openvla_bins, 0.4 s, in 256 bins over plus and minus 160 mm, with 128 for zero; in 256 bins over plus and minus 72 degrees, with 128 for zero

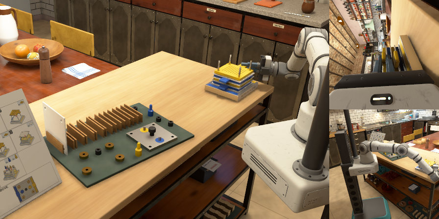R 369 -203 1855, -99 -10 8, -5 88 47, 10. Base. Camera 775, 5 -88 -48

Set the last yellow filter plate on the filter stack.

128 129 128 128 128 128 45 128 128 128
